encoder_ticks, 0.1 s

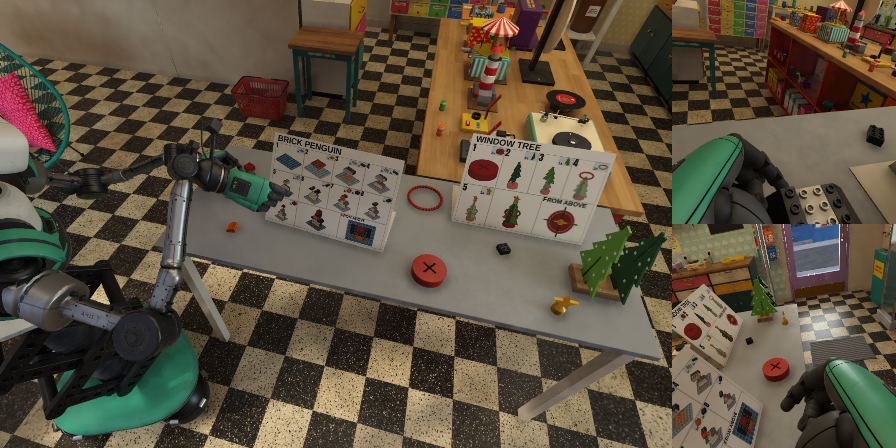R joints 78 58 -34 110 -143 98 -71, 609 -348 335, 68 24 -70, 34 -94 0, 29, tips 15 16 124, 15 77 125, 7 43 74, -10 40 66, -21 39 60. L joints 45 21 -35 98 12 -62 88, 665 60 74, 40 -60 -69, -85 -53 -2, 28, tips 15 -13 124, 14 -69 125, 6 -43 66, -9 -40 60, -20 -38 56. Torso joints 191. Base. Camera 320 -923 929, 42 51 -75, 78 -63 1
2930,2713,1665,3294,418,3160,1237,29,15,16,124,15,77,125,7,43,74,-10,40,66,-21,39,60,2562,2290,1653,3164,2180,1341,3050,28,15,-13,124,14,-69,125,6,-43,66,-9,-40,60,-20,-38,56,191,0,0,2048

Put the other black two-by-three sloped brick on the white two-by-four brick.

2930,2712,1665,3293,418,3159,1236,29,15,17,124,15,77,125,7,43,74,-10,40,66,-21,39,60,2557,2290,1653,3159,2177,1349,3050,13,17,-49,114,20,-36,112,6,-43,67,-10,-40,60,-19,-38,56,191,0,0,2048
